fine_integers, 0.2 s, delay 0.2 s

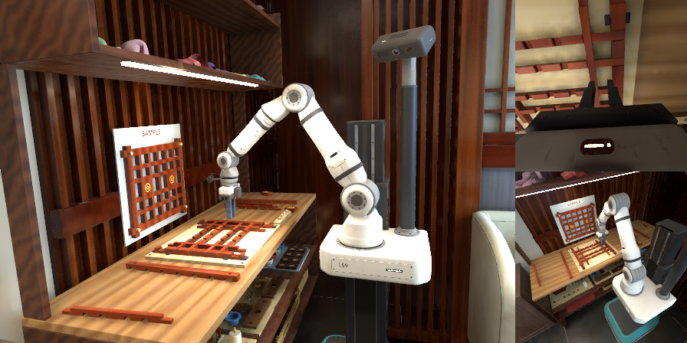R 25 -509 57, 0 -1 -100, -100 -5 0, 22. Base. Camera 1335 142 455, -92 -37 -15, -37 93 -5
2505,-50869,5743,22711,-21623,67,2174,0,0,0

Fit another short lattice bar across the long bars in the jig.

-6701,-52221,7210,22711,-21632,53,2174,-17,0,0
